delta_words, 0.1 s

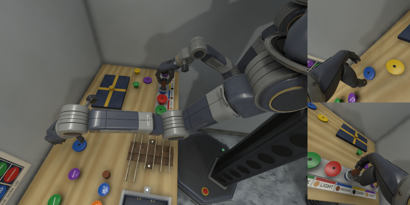R 76 494 552, -2 100 0, -95 -2 30, 19, tips 15 30 124, 24 64 126, 6 64 125, -11 43 57, -22 41 52. L -294 511 236, -2 100 0, 95 2 -30, 65, tips 15 -7 125, 24 -86 126, 6 -87 126, -10 -40 66, -21 -39 59. Base. Camera 595, 3 77 64, 100 -4 0

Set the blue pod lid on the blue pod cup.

R right 2 down 16 near 1 tipaway 0 close 15t501506499i499497499m500497499r500500500l501499500 L down 30 away 1 tipaway 0 close 1t500500500i500500500m500500500r500500500l501500499 B500500500
